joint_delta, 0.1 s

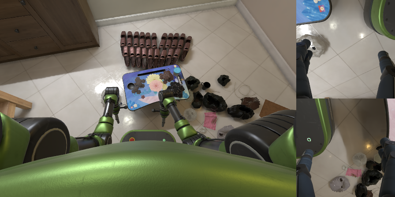R joints -20 -4 80 14 -113 21, 321 -110 430, 0 0 -100, 100 0 0, 126, tips 0 -75 146, 12 74 147, -12 74 147. L joints 1 -2 76 -1 -113 -1, 349 225 418, 0 0 -100, -100 0 0, 126, tips 0 75 145, 12 -74 147, -12 -74 147. Torso joints 412. Camera 88 0 1391, 36 0 -93, 0 -100 0

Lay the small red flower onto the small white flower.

R500502497502501502500 L501500500501502502500
